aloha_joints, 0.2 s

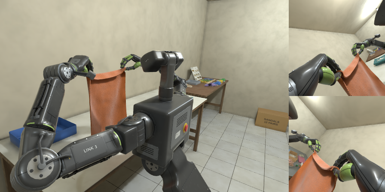R joints 106 69 -54 132 100 -31 28, 322 -71 1318, 40 73 -55, 27 48 83, 0, tips 15 43 122, 21 59 125, 4 58 126, -13 52 122, -28 54 109. L joints 84 85 -34 125 142 -37 -15, 320 172 1316, 39 -73 -56, -25 50 -83, 0, tips 17 -43 122, 21 -57 125, 4 -56 125, -13 -52 122, -28 -54 110. Torso joints 375. Base. Camera -318 694 1438, 53 -81 -27, -83 -56 5
[1.460, 1.490, -0.600, 2.176, 2.473, -0.650, -0.259, 0.00, 0.017, -0.043, 0.122, 0.021, -0.057, 0.125, 0.004, -0.056, 0.125, -0.013, -0.052, 0.122, -0.028, -0.054, 0.110, 1.849, 1.199, -0.947, 2.307, 1.743, -0.539, 0.494, 0.00, 0.015, 0.043, 0.122, 0.021, 0.059, 0.125, 0.004, 0.058, 0.126, -0.013, 0.052, 0.122, -0.028, 0.054, 0.109, 0.375, 0.000, 0.000, 0.000]

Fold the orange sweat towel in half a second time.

[1.460, 1.490, -0.600, 2.176, 2.473, -0.650, -0.259, 0.00, 0.016, -0.050, 0.120, 0.021, -0.050, 0.123, 0.004, -0.054, 0.123, -0.013, -0.052, 0.122, -0.027, -0.054, 0.110, 1.849, 1.199, -0.946, 2.307, 1.743, -0.539, 0.495, 0.00, 0.017, 0.051, 0.120, 0.021, 0.051, 0.123, 0.005, 0.053, 0.123, -0.013, 0.052, 0.122, -0.028, 0.054, 0.109, 0.375, 0.000, 0.000, 0.000]
